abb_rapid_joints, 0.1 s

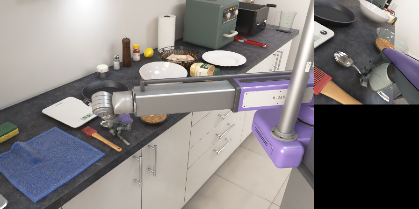R joints -93 89 311 -34 -108 135, 126 759 928, 14 16 -98, 73 -69 0, 5, tips 16 39 122, 23 60 122, 6 57 123, -9 30 74, -18 31 66. Torso joints 631. Camera -855 725 1606, 86 -11 -50, -11 -99 2
MoveAbsJ [-93.1,89.4,310.9,-34.3,-107.9,135.2], vmax, fine, tool0;
g_MoveTo 4.6;
Set_thumb [15.8,38.9,122.1];
Set_index [23.0,60.5,122.5];
Set_middle [6.3,56.6,123.0];
Set_ring [-8.6,30.3,74.3];
Set_little [-17.5,31.1,65.6];
Set_torso [630.7];

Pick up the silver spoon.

MoveAbsJ [-94.5,89.4,294.2,-33.9,-108.6,136.3], vmax, fine, tool0;
g_MoveTo 0.0;
Set_thumb [15.6,44.0,120.7];
Set_index [22.8,59.1,122.2];
Set_middle [5.6,51.4,121.1];
Set_ring [-8.6,29.3,70.2];
Set_little [-16.6,30.8,62.5];
